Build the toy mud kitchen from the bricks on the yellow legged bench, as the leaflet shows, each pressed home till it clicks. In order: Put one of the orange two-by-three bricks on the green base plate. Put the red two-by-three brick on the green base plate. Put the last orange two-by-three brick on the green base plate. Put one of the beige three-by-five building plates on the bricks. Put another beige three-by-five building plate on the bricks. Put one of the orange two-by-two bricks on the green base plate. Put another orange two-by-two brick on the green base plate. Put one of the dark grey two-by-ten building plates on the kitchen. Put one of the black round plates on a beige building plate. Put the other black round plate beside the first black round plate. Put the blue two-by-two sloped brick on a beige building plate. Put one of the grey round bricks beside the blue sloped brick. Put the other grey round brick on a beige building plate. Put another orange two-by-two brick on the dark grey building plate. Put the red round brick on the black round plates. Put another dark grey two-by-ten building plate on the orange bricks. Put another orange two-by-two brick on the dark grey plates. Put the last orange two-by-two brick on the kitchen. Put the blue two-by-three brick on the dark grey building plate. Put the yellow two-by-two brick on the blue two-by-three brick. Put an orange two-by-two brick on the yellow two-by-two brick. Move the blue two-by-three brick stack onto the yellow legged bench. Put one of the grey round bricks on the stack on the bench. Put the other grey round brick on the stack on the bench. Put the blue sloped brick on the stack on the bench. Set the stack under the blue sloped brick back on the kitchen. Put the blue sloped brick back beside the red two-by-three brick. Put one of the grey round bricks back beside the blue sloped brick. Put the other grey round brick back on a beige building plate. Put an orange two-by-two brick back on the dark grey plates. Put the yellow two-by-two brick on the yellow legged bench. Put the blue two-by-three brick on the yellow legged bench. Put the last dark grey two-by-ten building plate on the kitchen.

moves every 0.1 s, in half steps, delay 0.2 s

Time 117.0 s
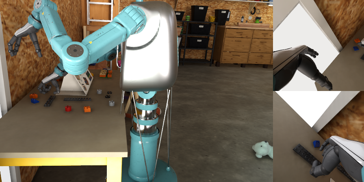C518 R380616568500600500401500488026t516518606i516575607m506543574e458558620 L383546502500600500600500492096t515512623i521394624m504394625e447540456

R500502500
R500514500e496496501
R500526500e492492501
R500536502e492490497
R502540502e493492493
R502534502e495494491
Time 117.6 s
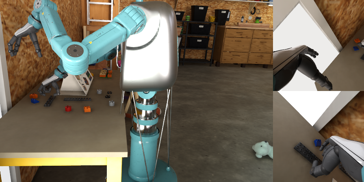C518 R379620568500600500401500488026t516518606i516575607m506543574e457557620 L383546502500600500600500492096t515512623i521394624m504394625e447540456

R500526502e495496491
R500520500e495496491
R500516500e497496491
R500508500e499496496
Re498500498
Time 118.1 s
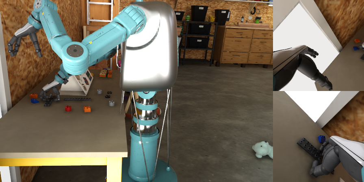C518 R380627569500600500401500488026t516518606i516575607m506543574e456555617 L383546502500600500600500492096t515512623i521394624m504394625e447540456

hold
Rt501503500i500498501
Rt501505500i501496501
hold
Ri500495501
Ri500495500
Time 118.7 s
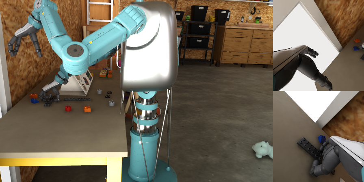C518 R379627569500600500401500488023t516520606i517574607m506543574e456555617 L383546502500600500600500492096t515512623i521394624m504394625e447540456

hold
Rt500503500i500495500
Ri500500501
Rt500500499i500499500
Rt500502499i500498499m500500498
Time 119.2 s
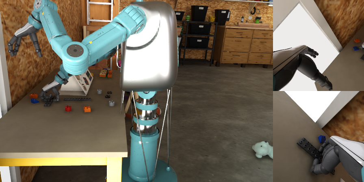C518 R379627568500600500401500488016t517524606i517568607m506543574e456555617 L383546502500600500600500492096t515512623i521394624m504394625e447540456

Rt501504498i501495498m500500497
Rm500500497
Rt501505499i501494499m500500497
R500496500t500504499m500500497
R500490500m500500497
R500484500e491492515
R500480500m500500497e487486518
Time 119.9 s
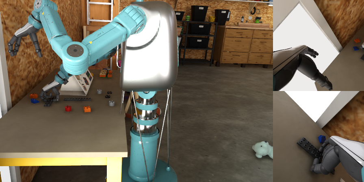C518 R380627569500600500401500488015t517525606i517567607m506543570e456555617 L383546502500600500600500492096t515512623i521394624m504394625e447540456

R500470502e484482524
R500458500m500500497e483478528
R500454500e481474527
R500460500m500501498e484478522
R500476500
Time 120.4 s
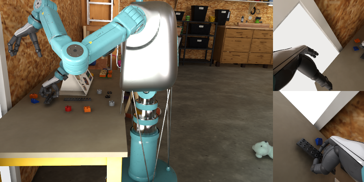C518 R379620569499600500401499488015t517525607i517567608m506543566e453551623 L383546502500600500600500492096t515512623i521394624m504394625e447540456

hold
hold
R500500500
R500496500
R496480501
R489456504
